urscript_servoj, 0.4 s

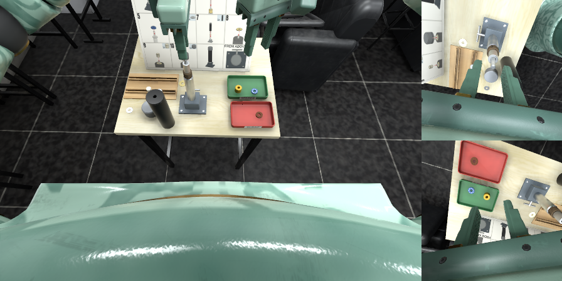R joints 95 28 -75 101 138 -132 93, 470 -105 1043, 0 0 -100, -47 88 0, 37. L joints 91 20 -73 94 132 -132 29, 488 66 1023, 0 1 -100, -100 2 0, 31. Torso joints 311. Base. Head 0 69. Camera 133 0 1320, 36 0 -93, 0 -100 0
servoj([1.6575, 0.4844, -1.3036, 1.7618, 2.4085, -2.2960, 1.6152]) # right
rq_move(170) # right
servoj([1.5932, 0.3496, -1.2817, 1.6359, 2.3110, -2.3079, 0.5126]) # left
rq_move(183) # left
set_torso([0.311])
set_base([0.000, 0.000, 0.0000])
set_head([0.0009, 1.1983])

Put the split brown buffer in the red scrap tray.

servoj([1.6573, 0.4843, -1.3032, 1.7609, 2.4084, -2.2961, 1.6144]) # right
servoj([1.4381, 0.3449, -1.2455, 1.6494, 2.1498, -2.2855, 0.4710]) # left
set_base([0.000, 0.000, -0.0002])
